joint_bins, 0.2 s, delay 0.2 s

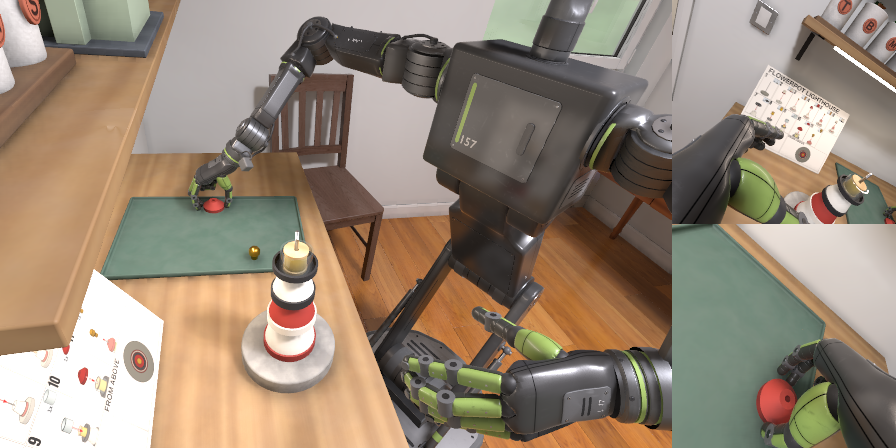R joints 86 84 -128 97 -150 32 -95, 400 -534 21, -1 -2 -100, 89 -46 0, 53, tips 15 12 125, 24 84 126, 6 77 126, -10 41 66, -21 39 59. L joints 67 79 -76 112 139 -22 17, 475 199 307, -1 -93 -38, -100 1 0, 96, tips 15 12 123, 21 -106 124, 4 -106 125, -13 -107 122, -28 -104 102. Torso joints 469. Base. Camera 756 286 625, -57 -57 -59, -76 64 12

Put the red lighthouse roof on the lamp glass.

128 128 128 128 128 128 128 135 128 128 128 128 126 128 128 128 128 128 128 128 128 128 128 128 128 128 128 128 128 128 255 128 128 128 128 128 128 128 128 128 128 128 128 128 128 128 128 128 128 128
